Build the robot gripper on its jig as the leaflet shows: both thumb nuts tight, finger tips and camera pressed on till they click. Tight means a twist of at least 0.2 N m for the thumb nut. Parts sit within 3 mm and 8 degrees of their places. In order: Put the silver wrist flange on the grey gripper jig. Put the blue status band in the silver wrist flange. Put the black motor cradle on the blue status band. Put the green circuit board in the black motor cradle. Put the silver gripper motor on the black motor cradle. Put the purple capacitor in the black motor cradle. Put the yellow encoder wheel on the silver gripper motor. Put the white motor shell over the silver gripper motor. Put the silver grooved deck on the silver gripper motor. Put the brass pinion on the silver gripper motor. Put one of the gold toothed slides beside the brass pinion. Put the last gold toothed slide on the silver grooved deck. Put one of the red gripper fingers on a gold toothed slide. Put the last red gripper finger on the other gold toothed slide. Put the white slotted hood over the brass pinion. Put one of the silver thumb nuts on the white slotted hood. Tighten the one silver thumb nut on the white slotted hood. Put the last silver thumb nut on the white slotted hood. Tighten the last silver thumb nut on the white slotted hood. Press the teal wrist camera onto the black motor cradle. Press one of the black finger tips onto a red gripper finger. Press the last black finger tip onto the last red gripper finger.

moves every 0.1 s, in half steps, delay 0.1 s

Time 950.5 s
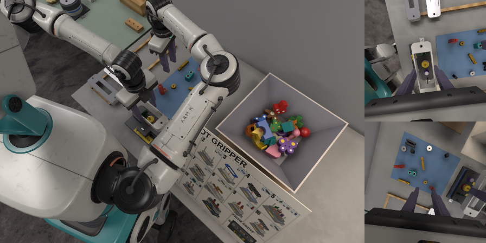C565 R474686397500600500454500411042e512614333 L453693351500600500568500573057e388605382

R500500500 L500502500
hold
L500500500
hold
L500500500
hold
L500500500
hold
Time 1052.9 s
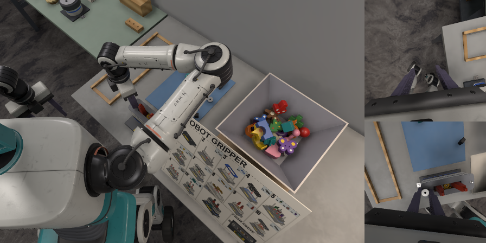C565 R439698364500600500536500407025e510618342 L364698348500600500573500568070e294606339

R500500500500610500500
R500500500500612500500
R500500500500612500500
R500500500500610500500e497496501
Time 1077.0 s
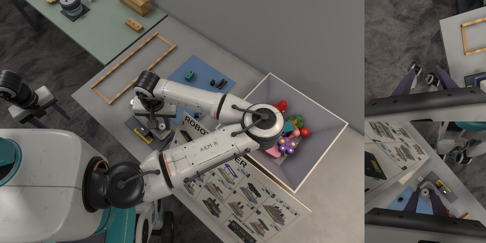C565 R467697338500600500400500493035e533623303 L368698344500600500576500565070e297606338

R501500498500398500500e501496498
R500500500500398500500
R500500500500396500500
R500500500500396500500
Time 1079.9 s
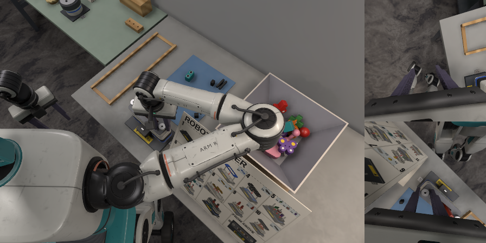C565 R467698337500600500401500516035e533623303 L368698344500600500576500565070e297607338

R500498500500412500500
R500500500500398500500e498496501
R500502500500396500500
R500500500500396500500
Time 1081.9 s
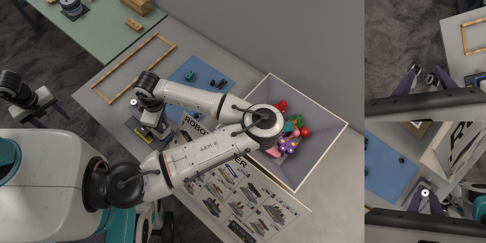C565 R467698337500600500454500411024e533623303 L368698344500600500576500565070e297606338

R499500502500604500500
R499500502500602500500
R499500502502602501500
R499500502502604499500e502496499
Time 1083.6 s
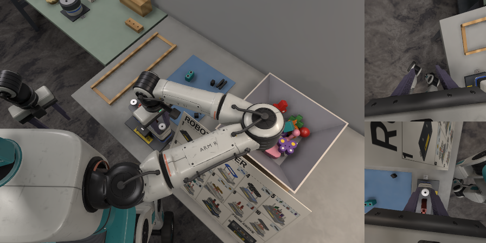C565 R467698337500600500443500418035e533623303 L368698344500600500576500565070e297606338

R500500500500398500500
R500500500500398500500
R502500499500404500482
R500500500500440500500
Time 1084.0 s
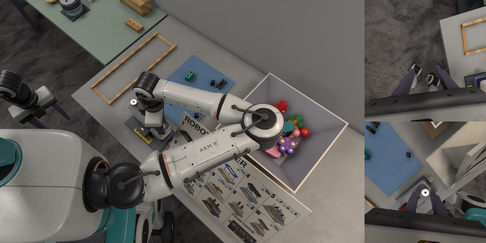C565 R467698337500600500515500401035e534623302 L368698344500600500576500565070e297607338

hold
R500500500498498499500
hold
R500500500500500500500
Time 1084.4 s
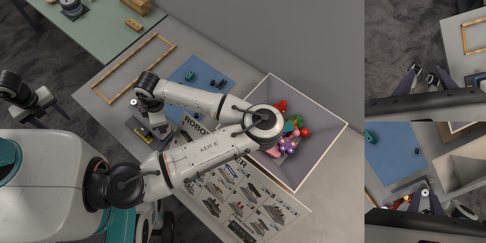C565 R467698337500600500524500403025e533623303 L368698344500600500576500565070e297607338

R500500500500508500500
R500500500500544500490
R500500500500582500500e500496500
R500500500500600500500
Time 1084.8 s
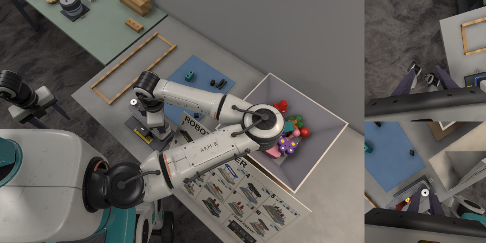C565 R467698337500600500492500400025e533623303 L368698344500600500576500565070e297606338

R500500500500602500500
R500500500500602500500e498496501
R500500500500604500500
R500500500500604500500
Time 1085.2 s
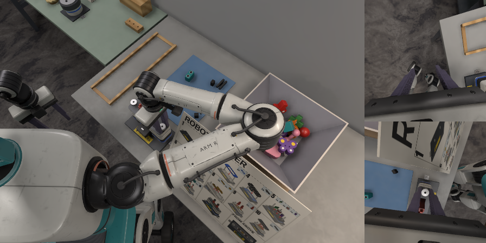C565 R467698337500600500423500436025e533623303 L368699344500600500576500565070e297607338

R500500500500604500500
R500500500500604500500
R500500500500596500510e498494501
R500500500500558500500
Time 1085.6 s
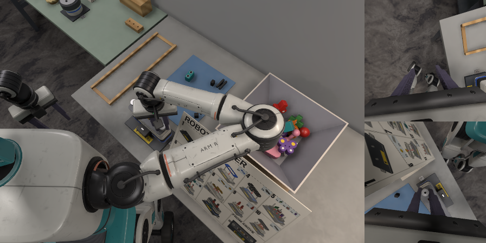C565 R467698337500600500400500507025e533623303 L368698344500600500576500565070e297607338

R500500500500520500500
hold
hold
hold
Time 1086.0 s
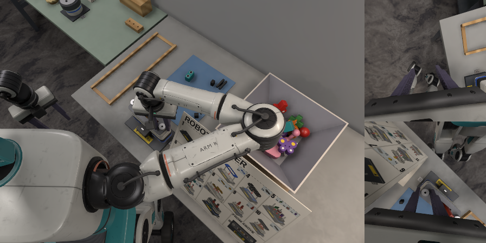C565 R467698337500600500401500516035e533622303 L368698344500600500576500565070e297607338

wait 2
R500500500500456500500
R500500500500412500500
R500500500500398500500
R500500500500398500500
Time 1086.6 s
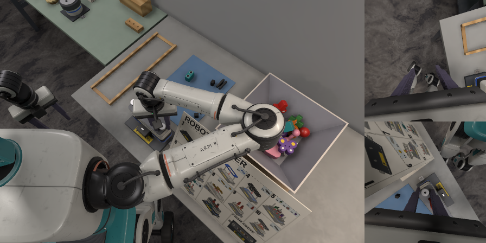C565 R467698337500600500401500483035e533623303 L368698344500600500576500565070e297607338

R500500500500396500500e500496500
R500500500500396500500
R500500500500398500500
R500500500500398500500
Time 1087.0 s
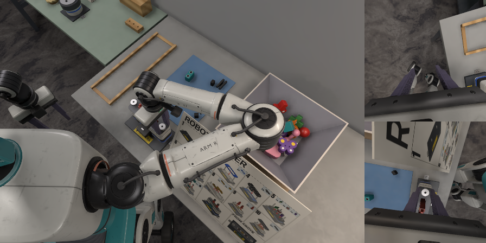C565 R467698337500600500443500418035e533623303 L368698344500600500576500565070e297607338

R500500500500396500500e498496501
R500500500500404500483
R500500500500440500500
hold
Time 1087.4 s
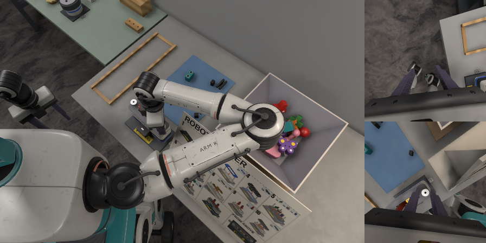C565 R467698337500600500521500402035e533623303 L368698344500600500576500565070e297607338

hold
R500500500500508500500
R500500500500544500500
R500500500500584500500
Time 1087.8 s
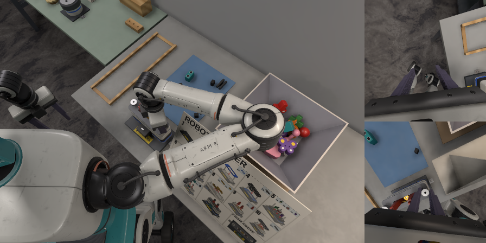C565 R467698337500600500518500402025e533623303 L368698344500600500576500565070e297607338

R500500500500600500490
R500500500500602500500e500492500
R500500500500604500500
R500500500500604500500
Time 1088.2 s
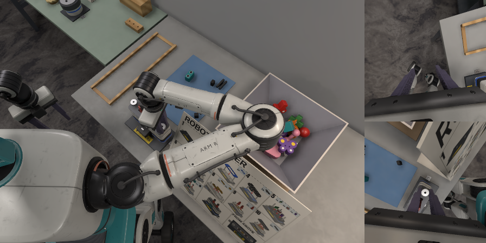C565 R467698337500600500446500416025e533622303 L368698344500600500576500565070e297607338

R500500500500602500500
R500500500500602500500
R500500500500604500500
R500500500500596500510e500496500
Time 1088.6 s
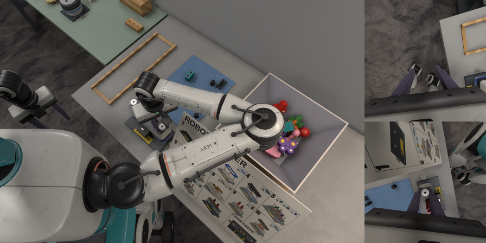C565 R467698337500600500402500480025e533623303 L368698344500600500576500565070e297607338

R500500500500560500500
hold
hold
R500500500500500500500
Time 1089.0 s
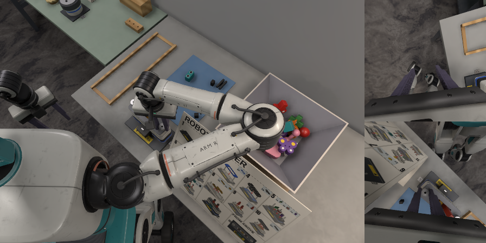C565 R467698337500600500401500516028e533623303 L368698344500600500576500565070e297606338

hold
hold
hold
R500500500500456500500
R500500500500412500500
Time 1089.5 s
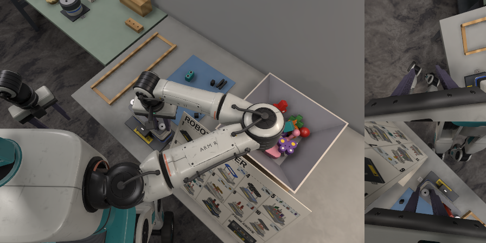C565 R467698337500600500401500516035e533623303 L368698344500600500576500565070e297606338

R500500500500398500500
R500500500500396500500e498496501
R500500500500396500500
R500500500500398500500
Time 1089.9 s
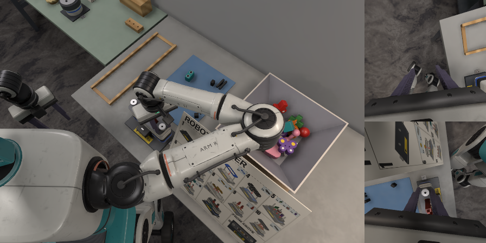C565 R467698337500600500421500438035e533623303 L368699344500600500576500565070e297607338

R500500500500398500500
R500500500500396500500e500498500
R500500500500396500500
R500500500500404500483
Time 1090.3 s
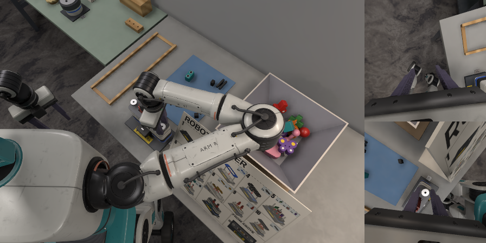C565 R467698337500600500488500401035e533623303 L368698344500600500576500565070e297606338

R500500500498442499500
R500500500498480499500
hold
R500500500500508500500
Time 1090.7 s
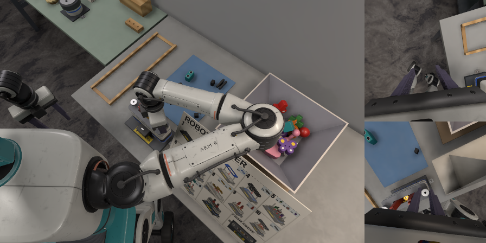C565 R467698337500600500525500403025e533623303 L368698344500600500576500565070e297606338

R500500500500544500500e503494497
R500500500500584500500
R500500500500600500490
R500500500500602500500
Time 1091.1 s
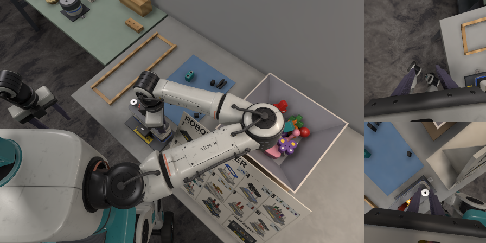C565 R467698337500600500482500402025e533623303 L368698344500600500576500565070e297607338

R500500500500604500500e498496501
R500500500500604500500
R500500500500604500500
R500500500501602498500
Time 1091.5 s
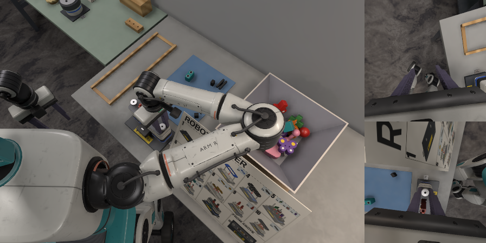C565 R467698337500600500423500436025e533623303 L368698344500600500576500565070e297606338

R500500500501602498500
R500500500500596500510e501494498
R500500500502560501500
R500500500501520498500
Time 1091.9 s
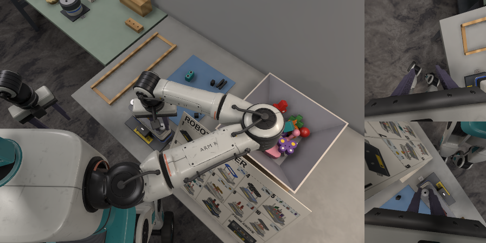C565 R467698337500600500401500512025e533622302 L368699344500600500576500565070e297607338

hold
R500500500500500500500
hold
hold
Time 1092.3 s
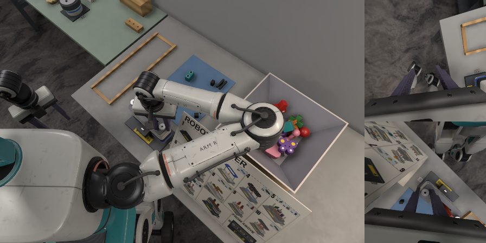C565 R467698337500600500401500516035e533622303 L368698344500600500576500565070e297607338

hold
R500500500500456500500
R500500500500412500500
R500500500500398500500
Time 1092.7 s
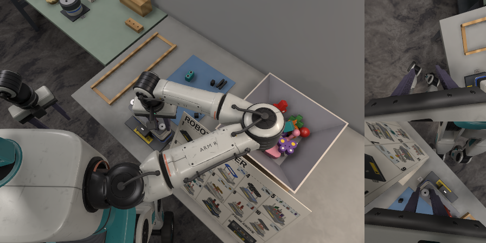C565 R467698337500600500400500503035e533623303 L368698344500600500576500565070e297607338

R500500500500396500500
R500500500500396500500e500498500
R500500500500398500500
R500500500500398500500
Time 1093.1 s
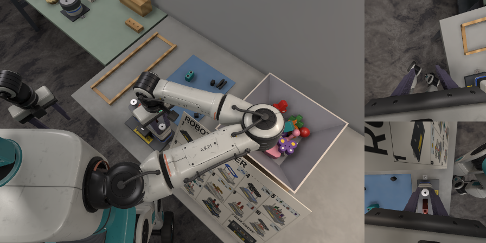C565 R467698337500600500435500424035e533623303 L368698344500600500576500565070e297606338

R500500500500396500500e501494498
R500500500500396500500
R500500500500404500483
R500500500498442499500
